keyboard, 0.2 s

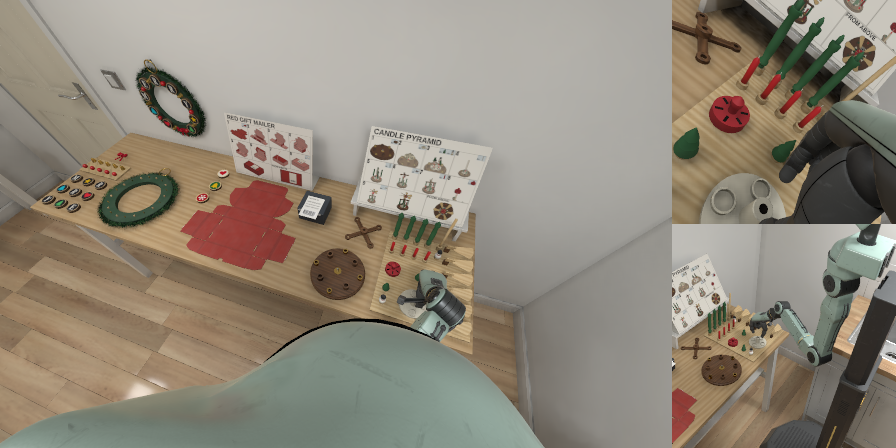R 282 856 338, 0 100 0, 31 0 95, 25, tips 20 25 149, 20 87 150, 8 52 89, -13 48 80. Base. Camera 936, 0 80 60, 100 0 0

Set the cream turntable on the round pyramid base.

> a2 f2 s2 x1
